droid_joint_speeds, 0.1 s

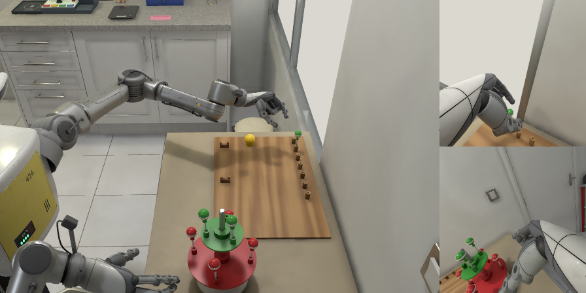R joints 56 65 -20 143 -127 87 -51, 509 -120 258, 43 73 -53, 85 -52 -2, 104, tips 9 -10 133, 25 112 135, 7 113 135, -11 113 131. L joints 24 83 -27 97 29 -35 114, 725 596 180, 70 -31 -65, -57 -79 -23, 21, tips 14 -24 134, 17 -77 136, 7 -47 80, -11 -43 71. Torso joints 652. Base. Camera 752 -586 986, -16 76 -62, 98 20 0

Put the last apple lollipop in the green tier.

[-0.01, 0.00, 0.00, -0.01, 0.00, -0.01, -0.01, 0.00, 0.000, 0.000, 0.000, 0.000, 0.000, 0.000, 0.000, 0.000, 0.000, 0.000, 0.000, 0.000, 0.26, -0.55, -0.05, -0.62, -0.45, -0.31, 0.07, 0.79, 0.000, 0.000, 0.000, 0.000, 0.000, 0.000, 0.000, 0.000, 0.000, 0.000, 0.000, 0.000, 0.000, 0.000, 0.000, 0.00]
